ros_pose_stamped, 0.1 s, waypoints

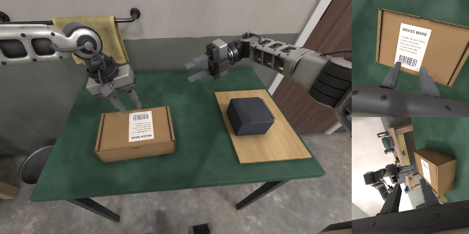R 539 -118 189, -23 94 -25, 1 -25 -97, 40. L 465 80 137, 1 -24 -97, -1 97 -24, 40. Base. Head -8 50. Camera 116 -11 483, 64 -9 -76, -14 -99 0
right_pose: {position: {x: 0.5394, y: -0.1183, z: 0.1889}, orientation: {x: -0.787, y: -0.072, z: 0.088, w: 0.606}}
right_gripper: {position: 0.0400}
left_pose: {position: {x: 0.4645, y: 0.0801, z: 0.1373}, orientation: {x: -0.006, y: 0.992, z: -0.122, w: 0.003}}
left_gripper: {position: 0.0400}
base: {forward: 0.0000, left: 0.0000, turn_left: 0.000}
head: {pan: -0.141, tilt: 0.871}

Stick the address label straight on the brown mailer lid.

right_pose: {position: {x: 0.5389, y: -0.1172, z: 0.1887}, orientation: {x: -0.787, y: -0.072, z: 0.088, w: 0.606}}
left_pose: {position: {x: 0.4384, y: 0.1443, z: 0.1531}, orientation: {x: -0.007, y: 0.986, z: -0.168, w: 0.002}}
base: {forward: 0.0001, left: 0.0000, turn_left: 0.000}
head: {pan: -0.131, tilt: 0.867}
